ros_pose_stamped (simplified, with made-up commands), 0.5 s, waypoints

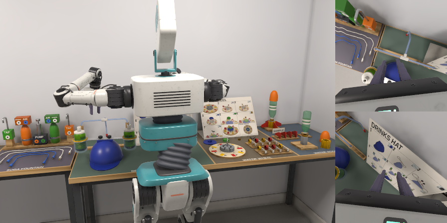R 548 -96 256, 36 21 -91, 51 -86 0, 42. L 521 363 261, 18 8 -98, 41 -91 0, 36. Base. Camera -1192 276 693, 94 -21 -26, -22 -97 -1
right_pose: {position: {x: 0.5485, y: -0.0958, z: 0.2560}, orientation: {x: -0.942, y: -0.256, z: -0.208, w: 0.056}}
right_gripper: {position: 0.0415}
left_pose: {position: {x: 0.5209, y: 0.3629, z: 0.2606}, orientation: {x: -0.973, y: -0.209, z: -0.099, w: 0.022}}
left_gripper: {position: 0.0363}
base: {forward: 0.0000, left: 0.0000, turn_left: 0.000}

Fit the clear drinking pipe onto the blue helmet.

right_pose: {position: {x: 0.5483, y: -0.0959, z: 0.2557}, orientation: {x: -0.942, y: -0.256, z: -0.208, w: 0.056}}
left_pose: {position: {x: 0.5902, y: 0.3073, z: 0.2504}, orientation: {x: -1.000, y: 0.018, z: -0.004, w: -0.001}}
base: {forward: -0.0001, left: 0.0001, turn_left: 0.000}
